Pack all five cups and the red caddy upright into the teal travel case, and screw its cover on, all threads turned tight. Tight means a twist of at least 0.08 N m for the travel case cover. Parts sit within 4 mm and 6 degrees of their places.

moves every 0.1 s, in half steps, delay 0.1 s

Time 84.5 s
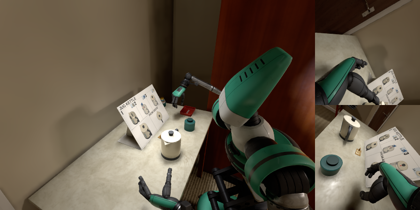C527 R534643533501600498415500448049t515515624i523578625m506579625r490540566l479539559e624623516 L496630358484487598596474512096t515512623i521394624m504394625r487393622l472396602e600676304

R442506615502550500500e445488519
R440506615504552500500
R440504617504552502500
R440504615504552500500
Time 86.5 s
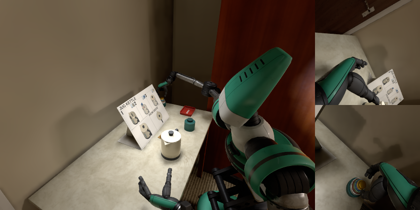C527 R506649583500600500405500530039t515519624i523574625m506574625r490540566l479539559e590609521 L496630358484487598596474512096t515512623i521394624m504394625r487393622l472396602e600676304

R500520500t500504500i500495500m500495500
R502512498t500504500i500495500m500495500
Rt500504500i500495500m500495500
R500500500t500505500i500495500m500495500
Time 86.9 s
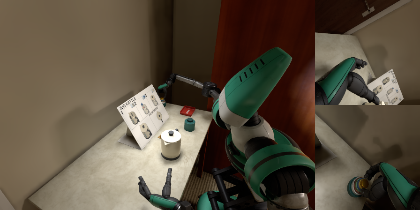C527 R507652583500600500405500530029t515524625i523567625m506568625r490540566l479539559e591610521 L496630358484487598596474512096t515512623i521394624m504394625r487393622l472396602e600676304

Rt500505500i500495500m500495500
Rt500505500i500495500m500495500
Rt500501500i500499500m500495500
Rt500503499i500498499m500499499
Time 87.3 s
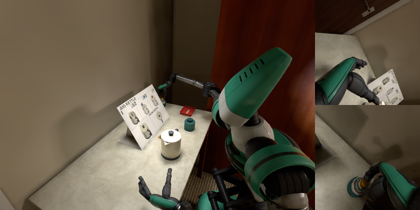C527 R506652583500600500405500530022t515526625i524564626m506563626r490540566l479539559e591610521 L496630358484487598596474512096t515512623i521394624m504394625r487393622l472396602e600676304

Rt501509497i500496498m500497498r500500499l500500499
Rt501515496i499494498m500495497r500500497l501500497
Rt501511497i499495499m500496498
Rm499495498r500500497l501501497
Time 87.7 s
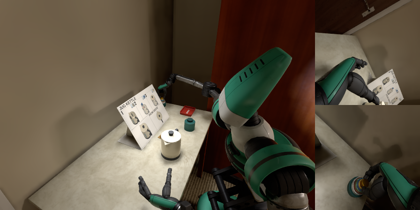C527 R506652583500600500405500530020t515528624i524563625m507563625r490540563l479539557e591610521 L496630358484487598596474512096t515512623i521394624m504394625r487393622l472396602e600676304

Ri499494499r500500497l501500497
R500498502l500500498
R500496502r500500497l500500498
R498496504t501510498i499493498r500500497l500500498
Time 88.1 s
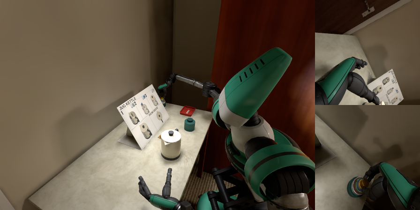C527 R506652584500600500405500530019t515529624i524564626m506562625r491540560l479539554e590610521 L496630358484487598596474512096t515512623i521394624m504394625r487393622l472396602e600676304

R498498504l500501498
R498500504t501511498r499501498l500501498
Rt501512497
R500500498l500501499
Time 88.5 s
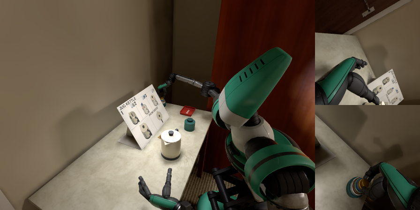C527 R506652584500600500405500530019t515529624i524563626m506562625r490540557l479540552e589609521 L496630358484487598596474512096t515512623i521394624m504394625r487393622l472396602e600676304

R502502498r500501499
Ri499493498m500495498l500501499
Rr500502499
hold
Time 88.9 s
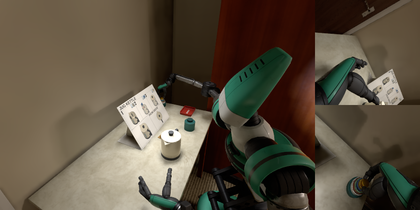C527 R506652584500600500405500530019t515529624i524563626m506562625r490542556l478542551e589609521 L496630358484487598596474512096t515512623i521394624m504394625r487393622l472396602e600676304

Rt502513496i499492497
Rt501510497i499494498m500496498
R500500500t500503500i500498500m500499500
Rt500499500i500501500m500501500
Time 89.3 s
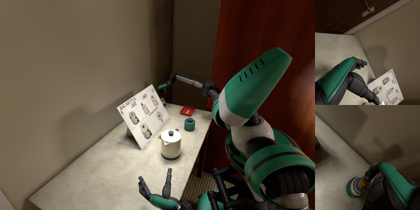C527 R506652584500600500405500530020t515528625i524564626m506562625r490542556l478542551e589609521 L496630358484487598596474512096t515512623i521394624m504394625r487393622l472396602e600676304

Rt500499500i500502500m500502500
R500494500t500499500i500502500m500502500
R500472498t500498500i500503500m500503500
R502450492500496500500t500495500i500506500m500506500r500499501l500499501
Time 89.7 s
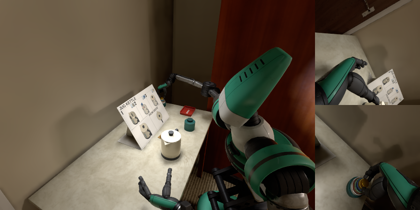C527 R506649584500600500405500530025t514526625i524567626m506565625r490542556l478542551e589609521 L496630358484487598596474512096t515512623i521394624m504394625r487393622l472396602e600676304

R522452459500480500500t500490500i500511500m500511501r500500504
R544470424500462498500t501487500i500514500m500515501r500499504l501498505
R559486401500454498500r500499507l501499504
R560490393500454500500t500495500l501498504
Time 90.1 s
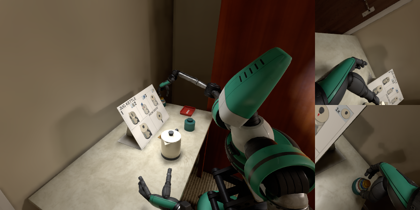C527 R515643568500600501400500505052t515513625i524581626m506580626r490541562l479540555e601615521 L496630358484487598596474512096t515512623i521394624m504394625r487393622l472396602e600676304

R560494391498456500500r500499505l500500504e577542490
R558496391498454500500r500500502l500500504
R560500391498452498500r500500502l500500502
R558502389498452498500l500500501
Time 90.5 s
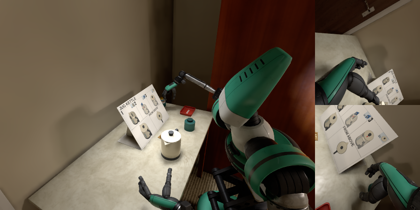C527 R525642549500600502403500477054t515512625i524581626m506581626r490540566l479539559e616624518 L496630358484487598596474512096t515512623i521394624m504394625r487393622l472396602e600676304

R558504389496454498500
R556506389496454498500e545528478
R556506389496454498500e543522478
R556508389498452498500e541526476
